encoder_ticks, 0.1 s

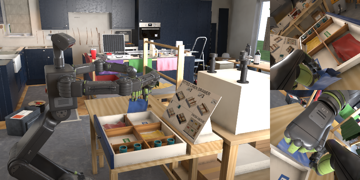R joints 89 18 -85 50 118 -71 -59, 601 -53 168, 0 2 -100, 7 100 2, 0, tips 17 33 124, 24 47 125, 6 46 125, -10 43 56, -22 42 51. L joints 93 17 -94 72 121 -59 -46, 513 -44 168, 0 -2 -100, 6 100 -2, 0, tips 14 -30 124, 24 -44 124, 5 -45 124, -10 -43 56, -22 -42 51. Torso joints 374. Base. Camera -96 -1544 717, 36 89 -28, 93 -38 0
3058,2255,1081,2619,3392,1240,1378,0,17,33,124,24,47,125,6,46,125,-10,43,56,-22,42,51,3111,2240,976,2868,3420,1373,1521,0,14,-30,124,24,-44,124,5,-45,124,-10,-43,56,-22,-42,51,374,0,0,2048

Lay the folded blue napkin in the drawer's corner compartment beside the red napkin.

3052,2282,1082,2636,3393,1237,1367,0,17,53,117,20,37,121,5,37,120,-10,43,56,-22,42,51,3108,2213,970,2855,3416,1388,1530,0,16,-47,118,20,-38,121,5,-38,120,-10,-43,56,-21,-41,52,372,0,0,2048
